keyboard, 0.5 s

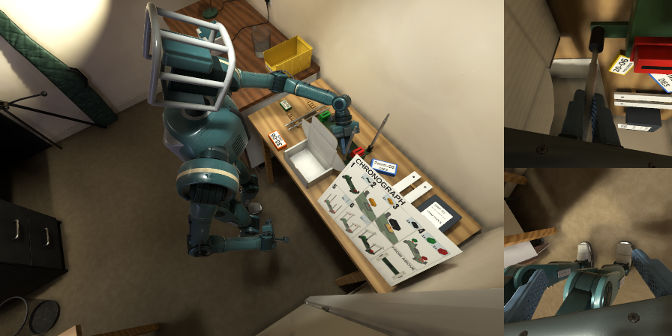R -61 1271 301, 11 90 43, 13 41 -90, 104. L 292 943 567, 12 76 -64, 98 -1 18, 10. Base. Camera 1896, -12 87 47, 99 13 0

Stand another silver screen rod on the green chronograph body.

L> f14 x10
